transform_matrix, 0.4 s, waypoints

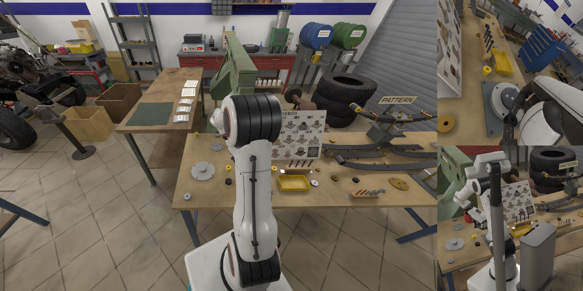R 448 -219 69, 2 0 -100, -90 -44 -2, 9, tips 25 46 154, 26 87 156, 9 64 89, -14 60 80, -31 59 73. Base. Camera 16 121 720, 66 -31 -69, -42 -91 0
matrix: 0.439 -0.898 0.020 0.448 -0.899 -0.439 0.002 -0.219 0.007 -0.019 -1.000 0.069; gripper: 0.009; thumb: 0.025 0.046 0.154; index: 0.026 0.087 0.156; middle: 0.009 0.064 0.089; ring: -0.014 0.060 0.080; little: -0.031 0.059 0.073
base: 0.000 0.000 0.000

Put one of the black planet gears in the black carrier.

matrix: 0.199 -0.980 0.006 0.368 -0.980 -0.199 0.001 -0.226 0.000 -0.007 -1.000 0.063; gripper: 0.000; thumb: 0.026 0.061 0.147; index: 0.028 0.072 0.148; ring: -0.015 0.060 0.079; little: -0.030 0.059 0.073
